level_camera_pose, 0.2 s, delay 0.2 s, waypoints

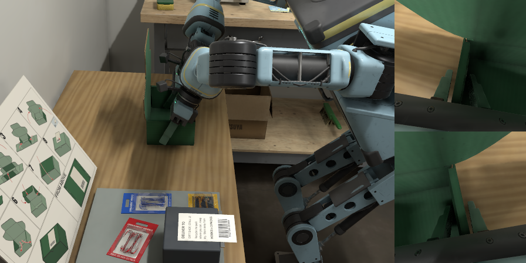R -62 703 1285, -46 87 17, -3 -20 98, 30. L -59 703 1067, -47 86 -19, -3 20 98, 30. Base. Camera 1450, 3 54 84, 100 -5 0
R485676571454587517497480598030 L485676517453586481497520598030 B500500500

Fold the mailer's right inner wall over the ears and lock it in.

R490666569453588511497486599030 L490666517453587486497514599030
